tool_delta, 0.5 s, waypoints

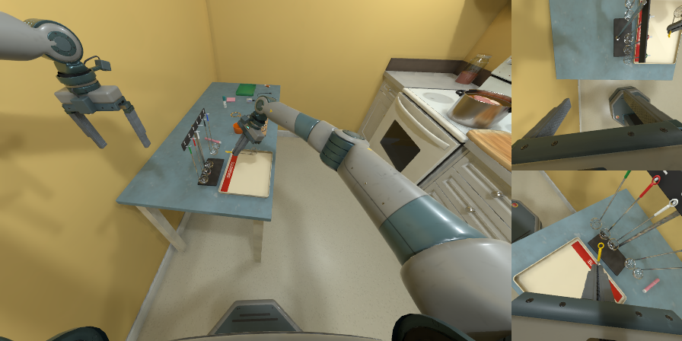R -94 529 619, -52 85 -6, -53 -27 80, 3. L -416 332 433, 0 100 0, 100 0 3, 128. Camera 692, 0 73 69, 100 0 0

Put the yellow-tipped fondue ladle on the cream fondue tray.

R456453545532452459498 L500500500500500500500
